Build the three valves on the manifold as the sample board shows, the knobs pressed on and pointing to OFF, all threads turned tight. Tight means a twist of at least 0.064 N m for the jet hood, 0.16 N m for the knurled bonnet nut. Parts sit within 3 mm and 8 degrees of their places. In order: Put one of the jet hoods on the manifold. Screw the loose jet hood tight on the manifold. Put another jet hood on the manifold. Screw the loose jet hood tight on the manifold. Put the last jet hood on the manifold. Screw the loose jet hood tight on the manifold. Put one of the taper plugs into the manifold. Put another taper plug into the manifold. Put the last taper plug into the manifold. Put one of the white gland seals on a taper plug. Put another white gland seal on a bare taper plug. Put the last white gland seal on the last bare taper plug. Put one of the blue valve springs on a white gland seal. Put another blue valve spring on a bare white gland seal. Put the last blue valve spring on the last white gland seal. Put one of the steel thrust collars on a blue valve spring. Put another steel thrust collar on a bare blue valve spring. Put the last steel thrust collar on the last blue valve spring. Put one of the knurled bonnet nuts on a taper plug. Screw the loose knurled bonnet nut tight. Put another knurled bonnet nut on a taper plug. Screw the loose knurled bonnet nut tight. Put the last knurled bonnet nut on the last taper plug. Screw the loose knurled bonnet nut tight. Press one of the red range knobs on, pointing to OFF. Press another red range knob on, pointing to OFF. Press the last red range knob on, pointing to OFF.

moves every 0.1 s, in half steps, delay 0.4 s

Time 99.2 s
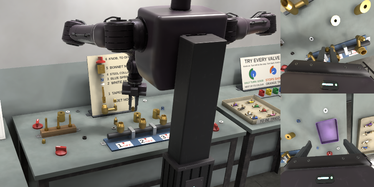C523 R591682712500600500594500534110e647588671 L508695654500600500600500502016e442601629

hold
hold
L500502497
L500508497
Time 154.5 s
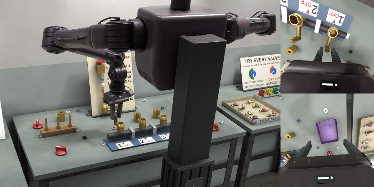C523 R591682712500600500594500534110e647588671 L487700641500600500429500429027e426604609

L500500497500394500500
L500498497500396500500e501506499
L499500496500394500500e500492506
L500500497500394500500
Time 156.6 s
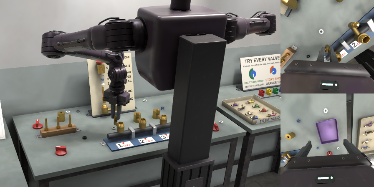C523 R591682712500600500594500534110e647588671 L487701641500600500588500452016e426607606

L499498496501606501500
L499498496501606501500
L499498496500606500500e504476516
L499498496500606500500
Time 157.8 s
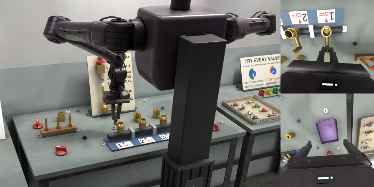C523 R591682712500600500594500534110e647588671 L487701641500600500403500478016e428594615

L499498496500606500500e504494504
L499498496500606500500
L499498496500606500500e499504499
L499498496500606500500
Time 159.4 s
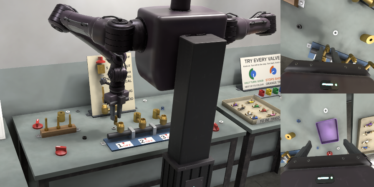C523 R591682712500600500594500534110e647588671 L487701641500600500572500570027e432584621

hold
L499500496500454500500
L500500497500410500500
L499500499501396499500
L499500499500394500500
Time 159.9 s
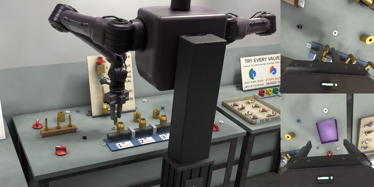C523 R591682712500600500594500534110e647588671 L487700641500600500571500570027e432584621

L500500497500394500500
L500498497500394500500
L500498497500394500500
L499500499500394500500
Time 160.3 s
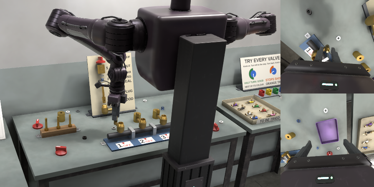C523 R591682712500600500594500534110e647588671 L487701641500600500516500599027e430588618

L499500499501394501500e496520490
L500500497501394501500
L500500497500394500500
L500500497500394500500
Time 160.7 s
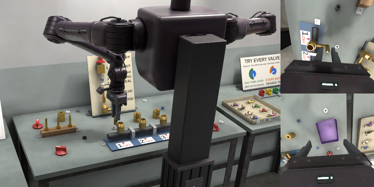C523 R591682712500600500594500534110e647588671 L487700641500600500440501580027e428594615

L499498496500394500500e498518489
L497500497500394500500
L499500499500396500500
L500500497500396500500
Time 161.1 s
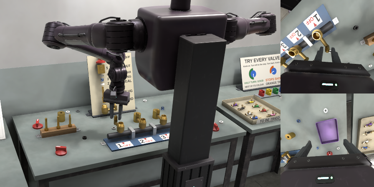C523 R591682712500600500594500534110e647588671 L487701641500600500401500512027e427599612

L500500497500394500500e499512493
L499500499500394500500
L499498499500394500500
L500498497500394500500e501502501
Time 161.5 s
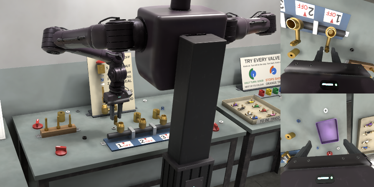C523 R591682712500600500594500534110e647588671 L487701641500600500422500437027e426604609

L500500497500394500500e504496507
L500500497500394500500
L500500497500394500500e501496504
L499500496500394500500
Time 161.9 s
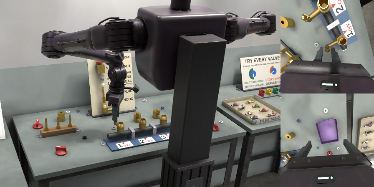C523 R591682712500600500594500534110e647588671 L487701641500600500492500400027e426607606

L499498499500394500500e501506499
L500500497500402500500e498494504
L500500497500440500500
L500498497500478500500
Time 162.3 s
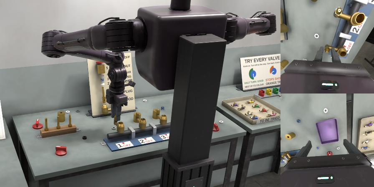C523 R591682712500600500594500534110e647588671 L487701641500600500566500425027e426607607

hold
L499498499500500500483
hold
hold
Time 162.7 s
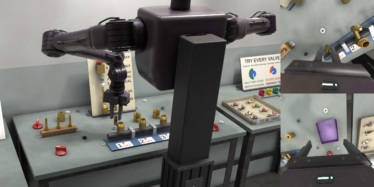C523 R591682712500600500594500534110e647588671 L487701641500600500596500473027e426606607

hold
hold
hold
L500500497500508500494
L500500497500546500500e500488508
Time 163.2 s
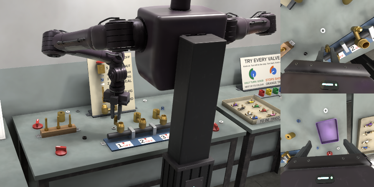C523 R591682712500600500594500534110e647588671 L487701641500600500596500474017e426606607

L500500497500584500500
L500500497500602500500
L500500497500606500500e501480513
L500500497500606500500
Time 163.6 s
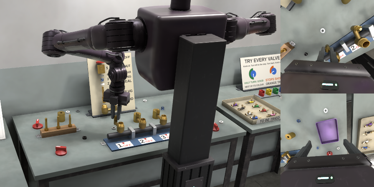C523 R591682712500600500594500534110e647588671 L487701641500600500594500467016e426606607

L500500497500606500500
L500500497500606500500e502478514
L500500497500606500500
L500500497500606500500
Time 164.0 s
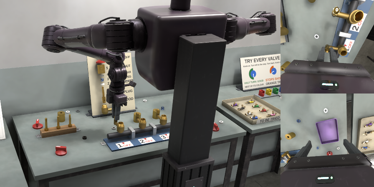C523 R591682712500600500594500534110e647588671 L487701641500600500545500411016e427602610

L500500497500606500500e504474516
L499500496500606500500
L499500496500606500500
L499500496500606500500
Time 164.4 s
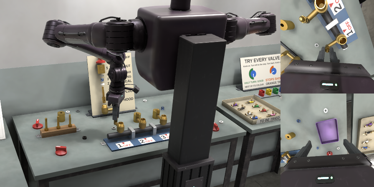C523 R591682712500600500594500534110e647588671 L487701641500600500467500406016e427598613

L499500496500606500500e509476516
L499498496500606500500
L499498496500606500500e507484510
L499498496500604500500e503496503
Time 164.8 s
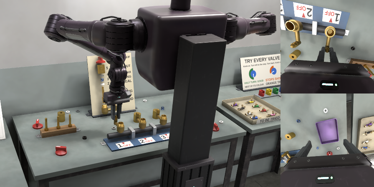C523 R591682712500600500594500534110e647588671 L487701641500600500409500459016e428593616

L499498496500606500500e500500500
L499498496500606500500e501498501
L499498496500606500500e504494504
L499498496500606500500e501504499
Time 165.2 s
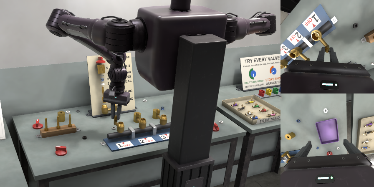C523 R591682712500600500594500534110e647588671 L487701641500600500407500537016e430588619

L499498496500606500500
L499498496500606500500e499504499
L499498496500606500500
L497498497500606500500
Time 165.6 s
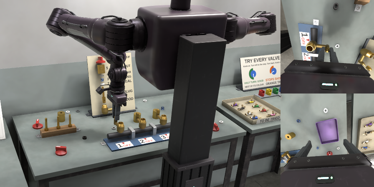C523 R591682712500600500594500534110e647588671 L487701641500600500462500593016e430588619

L497498497500598500511
L497498497500560500500
L497498497500522500500
hold
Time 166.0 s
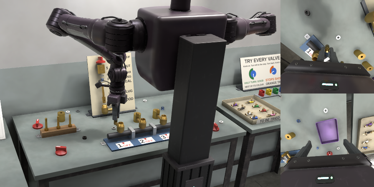C523 R591682712500600500594500534110e647588671 L487701641500600500550500587016e431586620

hold
hold
hold
hold
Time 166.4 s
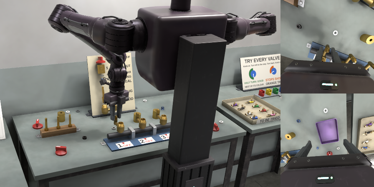C523 R591682712500600500594500534110e647588671 L487701641500600500572500570027e432585621

L500500497501456501500
L500500497501410501500
L499500499500394500500
L499500499500394500500
L500500497500394500500
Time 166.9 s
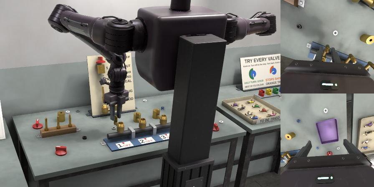C523 R591682712500600500594500534110e647588671 L487701641500600500571500570027e432584621

L500498497501394499500e493522484
L499498499501394499500
L497500497500394500500
L500500497500394500500
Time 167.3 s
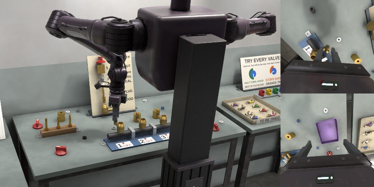C523 R591682712500600500594500534110e647588671 L487701641500600500506500600027e430590618

L500500497500394500500
L500500497500394500500e497516491
L500500497500396500500
L500498497500396500500
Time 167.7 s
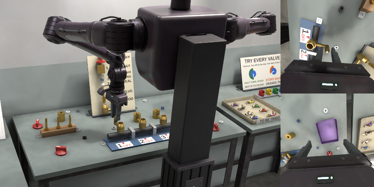C523 R591682712500600500594500534110e647588671 L487701641500600500432500573027e428595614

L499498499500394500500
L499500499500394500500
L500500497500394500500
L500500497500394500500e500512494
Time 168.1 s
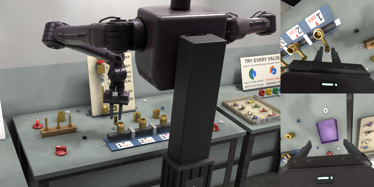C523 R591682712500600500594500534110e647588671 L487701641500600500400500502027e427600611

L499500499500394500500
L499500499500394500500
L499500496499394501500e502514496
L500498497500394500500e503498506
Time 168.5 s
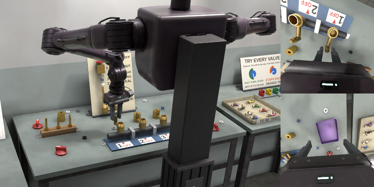C523 R591682712500600500594500534110e647588671 L487701641501600500429500429027e426605608

L500498497500394500500
L500500497500394500500e501506499
L500500497500396500500e503496506
L499498499500396500500
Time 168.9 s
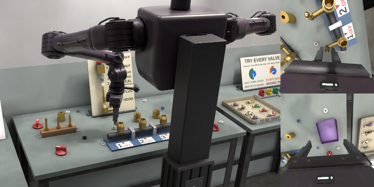C523 R591682712500600500594500534110e647588671 L487701641500600500512500401027e426607607

L499500499500400500500e500506497
L497500497500438500500
L500498497500480500500
hold
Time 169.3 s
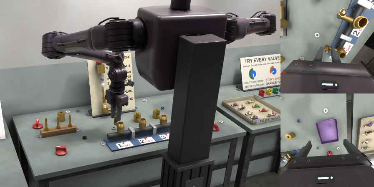C523 R591682712500600500594500534110e647588671 L487701641500600500573500432027e426608607

L500500497501500499483
hold
hold
hold
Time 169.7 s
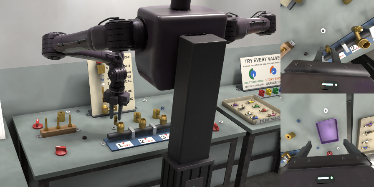C523 R591682712500600500594500534110e647588671 L487701641500600500596500473027e426608606

hold
hold
L500500497500508500500
L500500497500544500494
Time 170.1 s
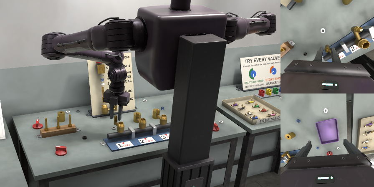C523 R591682712500600500594500534110e647588671 L487701641500600500596500474026e426609606

L500500497500584500504
L500500497500602500500
L500500497500604500500e502478517
L500498497500606500500
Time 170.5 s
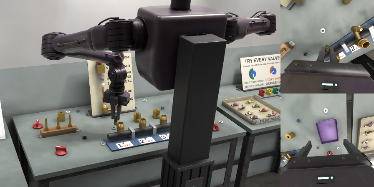C523 R591682712500600500594500534110e647588671 L487701641500600500596500471015e426608606

L500498497501606501500
L500498497501604501500
L500498497500604500500
L500498497500606500500e504478516
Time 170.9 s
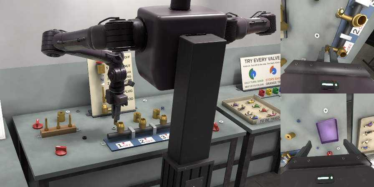C523 R591682712500600500594500534110e647588671 L487701641500600500554500416015e426605608

L500498497500606500500
L500498497500606500500
L499498496500604500500e502474514
L499498496500604500500
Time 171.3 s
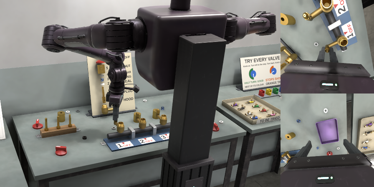C523 R591682712500600500594500534110e647588671 L487701641500600500478500402015e427602610

L499498496500606500500
L499498496500606500500e507474516
L499498496500604500500
L499498496500604500500
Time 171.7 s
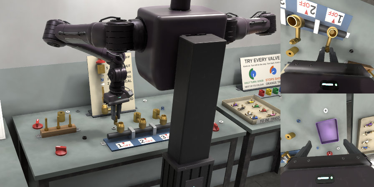C523 R591682712500600500594500534110e647588671 L487701641500600500415500448015e428597614

L499498496500606500500
L499498496500606500500e504488507
L499498496500606500500
L499498496500606500500e500500500
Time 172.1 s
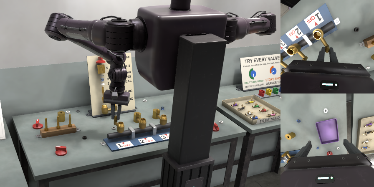C523 R591682712500600500594500534110e647588671 L487701641500600500403500525015e429591617

L499498496500604500500
L499498496500604500500e499502499
L499498496500606500500e499502499
L499498496500608500500
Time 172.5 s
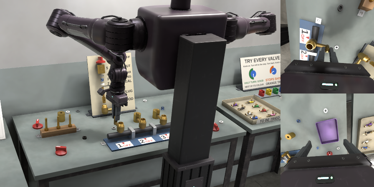C523 R591682712500600500594500534110e647588671 L487701641500600500451500587015e431588619

L499498496500600500511
L499498496499562501500
hold
L499498496500504500500
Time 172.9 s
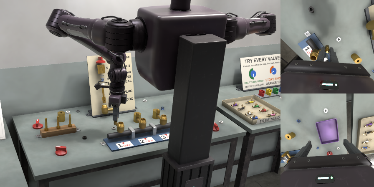C523 R591682712500600500594500534110e647588671 L487701641500600501527499596016e430588619

hold
hold
hold
hold
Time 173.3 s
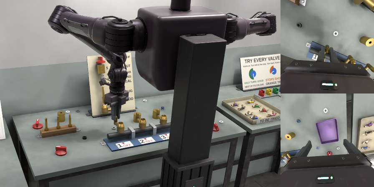C523 R592682712500600500594500534110e647588671 L487701641500600500568500573025e432585621

hold
hold
L499498499
hold
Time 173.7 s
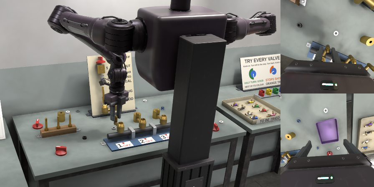C523 R591682712500600500594500534110e647588671 L487701641500600500568500573027e432585621

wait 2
L494482497500488500500
L484464498500474500500
L463456499500468500500
L439458500500466500500
